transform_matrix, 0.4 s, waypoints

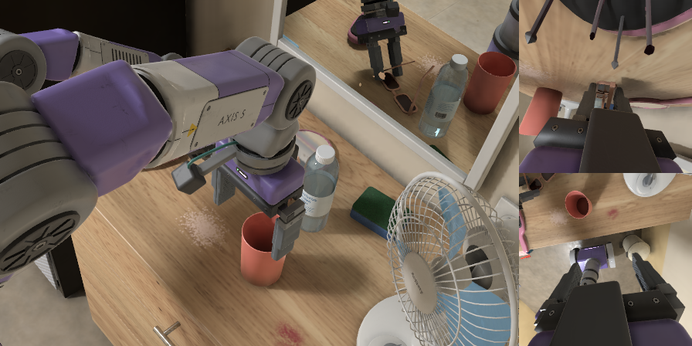R 447 -230 329, 0 0 -100, 0 -100 0, 94. L 659 20 18, 23 -63 -74, 94 34 0, 34. Camera 99 -547 988, 47 43 -77, 73 -67 7
right matrix: 1.000 0.000 0.000 0.447 0.000 -1.000 0.000 -0.230 0.000 0.000 -1.000 0.329; gripper: 0.094
left matrix: -0.255 0.939 0.230 0.659 0.697 0.344 -0.629 0.020 -0.670 0.000 -0.742 0.018; gripper: 0.034

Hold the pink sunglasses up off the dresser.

left matrix: -0.134 0.961 0.243 0.649 0.762 0.256 -0.594 0.020 -0.633 0.106 -0.767 0.065; gripper: 0.024
